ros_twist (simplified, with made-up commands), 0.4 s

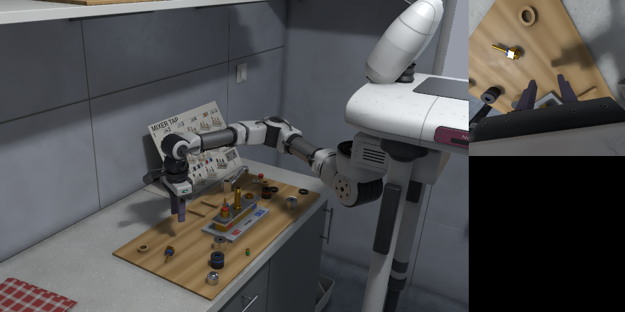R 716 194 96, 1 -3 -100, 90 -44 2, 42. Base. Camera -73 1123 801, 50 -78 -39, -84 -55 3

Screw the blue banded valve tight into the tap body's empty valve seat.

twist: {linear: {x: -0.068, y: 0.150, z: 0.013}, angular: {x: -0.74, y: -0.07, z: 1.32}}
gripper: {position: 0.046}
cmd_vel: {linear: {x: 0.000, y: 0.000}, angular: {z: 0.000}}
